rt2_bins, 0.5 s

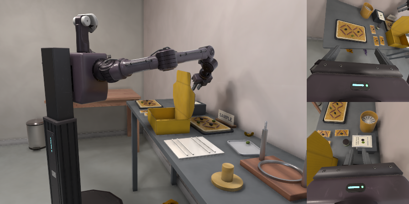R 566 -438 196, 37 60 -71, 88 -47 6, 25. L 470 225 233, 42 -66 -62, -65 -70 31, 110. Base. Camera -643 -1140 394, 74 64 -21, 66 -75 1

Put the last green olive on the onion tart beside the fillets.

0 94 38 112 127 124 82 196 128 128 128 128 128 128 0 128 128 128
